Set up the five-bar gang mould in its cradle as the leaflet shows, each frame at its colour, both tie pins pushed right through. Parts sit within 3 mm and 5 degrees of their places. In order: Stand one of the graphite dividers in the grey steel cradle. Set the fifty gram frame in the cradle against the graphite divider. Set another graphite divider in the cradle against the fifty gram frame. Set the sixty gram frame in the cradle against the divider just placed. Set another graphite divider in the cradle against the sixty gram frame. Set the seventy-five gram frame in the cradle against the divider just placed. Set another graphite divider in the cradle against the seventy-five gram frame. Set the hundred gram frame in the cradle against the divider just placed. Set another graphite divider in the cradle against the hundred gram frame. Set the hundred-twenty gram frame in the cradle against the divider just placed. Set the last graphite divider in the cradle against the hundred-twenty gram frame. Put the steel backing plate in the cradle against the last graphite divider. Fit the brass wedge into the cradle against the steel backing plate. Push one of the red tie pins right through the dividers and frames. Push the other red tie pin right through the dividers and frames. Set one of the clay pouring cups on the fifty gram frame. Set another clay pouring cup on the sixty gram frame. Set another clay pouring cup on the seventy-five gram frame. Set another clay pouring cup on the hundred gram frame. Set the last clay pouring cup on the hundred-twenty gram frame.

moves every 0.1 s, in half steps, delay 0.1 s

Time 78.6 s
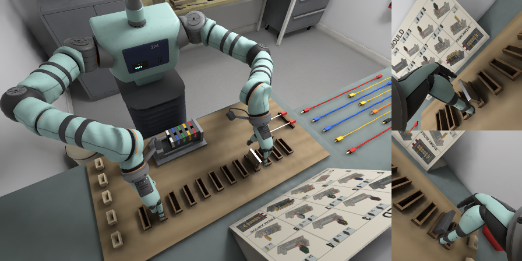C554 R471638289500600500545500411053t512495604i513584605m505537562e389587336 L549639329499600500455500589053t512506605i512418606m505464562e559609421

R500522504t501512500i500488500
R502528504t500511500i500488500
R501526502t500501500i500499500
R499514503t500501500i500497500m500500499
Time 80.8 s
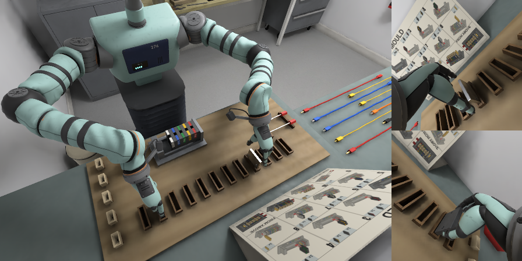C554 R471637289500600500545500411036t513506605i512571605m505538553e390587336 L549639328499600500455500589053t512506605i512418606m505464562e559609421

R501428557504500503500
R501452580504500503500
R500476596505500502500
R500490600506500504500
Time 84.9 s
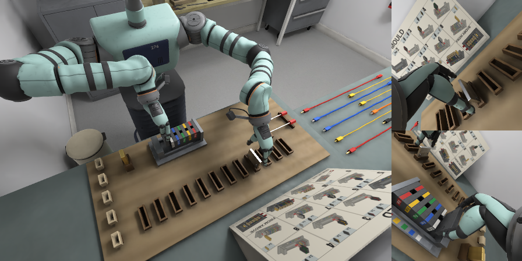C554 R472628344498600499546500411036t512507604i512572605m505538553e392571341 L549639329499600500455500589053t512506605i512418606m505464562e559609420

R498478501
hold
hold
R499498498511502504500
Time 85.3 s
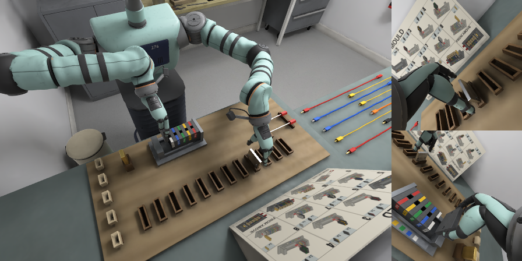C554 R472623344498600499545500411036t512507604i512572605m505538553e391568342 L549639329499600500455500589053t512506605i512418606m505464562e559609420

R502498495522506509500
R501500493526508512500
R501504493523506511500
R500524496514504506500
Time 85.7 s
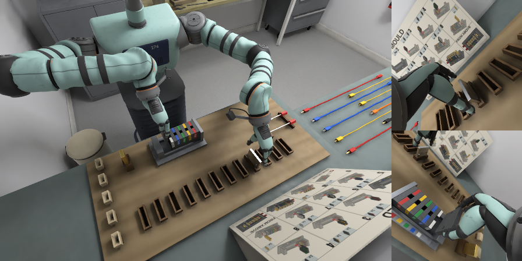C554 R472623343492599513542515410035t512507604i512572605m505538553e392569341 L549639329499600500455500589053t512506605i512418606m505464562e559609420

R500546500
R499558503
R502558504
R503540505
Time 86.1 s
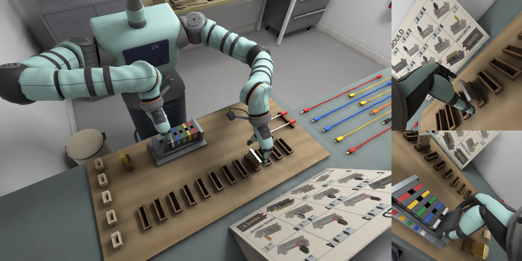C554 R472632343490598519540522411035t512507604i512572605m505538553e394574339 L549639329499600500455500589053t512506605i512418606m505464562e559609420

R504518505
R504506503
R504502500
R504502503496500497500e505516496
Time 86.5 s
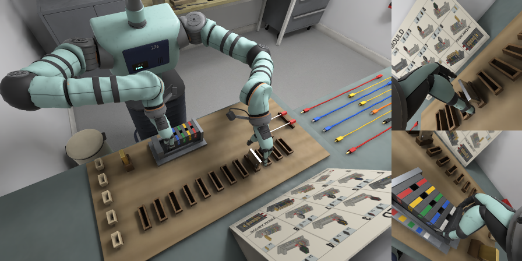C554 R473639343490598519540522411035t512507604i512572605m505538553e396578338 L549639329499600500455500589053t512506605i512418606m505464562e559609420

R502504508491500495500e503512496
R498508510488500495500
R494512510486500494500t505516499
R494514510488500495500
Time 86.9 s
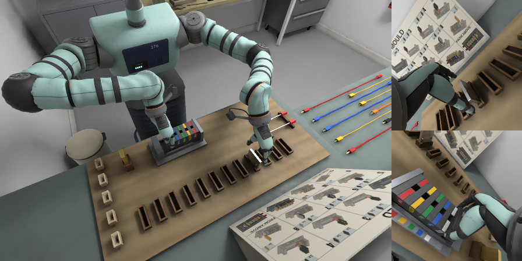C554 R474640343492599514540516410035t510507604i512572605m505538553e396579338 L549639328499600500455500589053t512506605i512418606m505464562e559609421

R494514510 L499496503
hold
hold
hold
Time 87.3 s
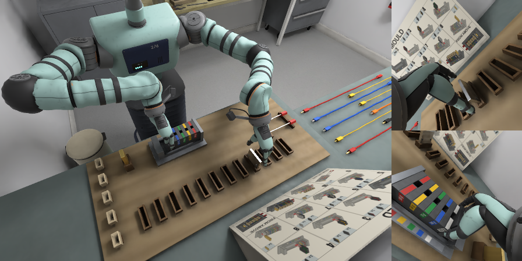C554 R473641344495599509541510409035t510508604i512573605m505538553e396579338 L549639328499600500455500589053t512506605i512418606m505464562e559609421

R495494507t506515500i501482499
R494480505
R492466502497500499500
R492452497t502517499
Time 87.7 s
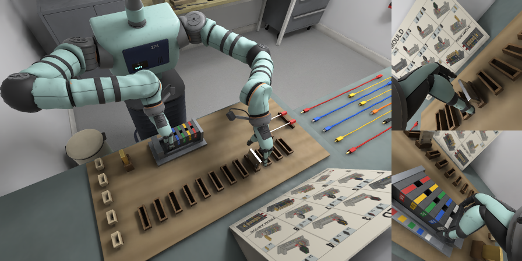C554 R473640344495599509541511409036t513506605i512572605m505538553e395578338 L549639329499600500455500589053t512506605i512418606m505464562e559609421

R493438499
R496432500
R497440499t499517498
R498456501
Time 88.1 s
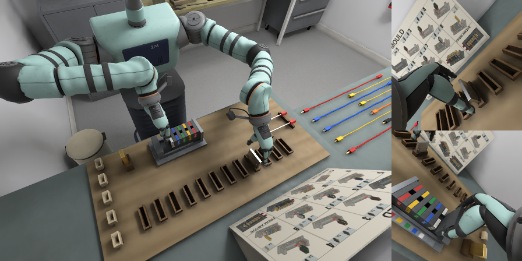C554 R472628344495600508541509409036t515506605i512571605m505538553e392572340 L549639329499600500455500589053t512506605i512418606m505464562e559609421

R499476503
hold
hold
R498498501
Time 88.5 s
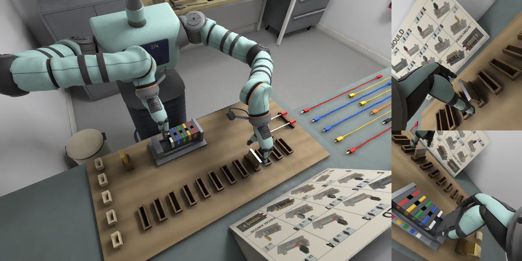C554 R472622344495600508541509409036t514506605i512572605m505538553e392569341 L549639329499600500455500589053t512506605i512418606m505464562e559609421

R498498501503500501500
R500500496515500504500
R502506490527500505500t499517499
R501528493520500504500
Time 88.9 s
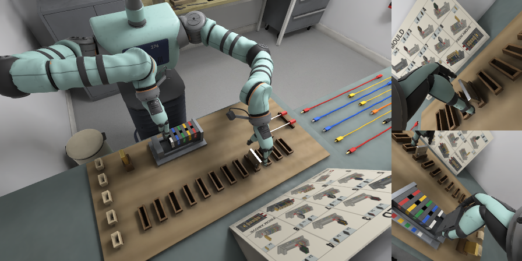C554 R472623343493598516540517410036t514506605i512572605m505538553e391570341 L549639329499600500455500589053t512506605i512418606m505464562e559609421

R499548498507500501500
R502558504
R503558505
R503542505
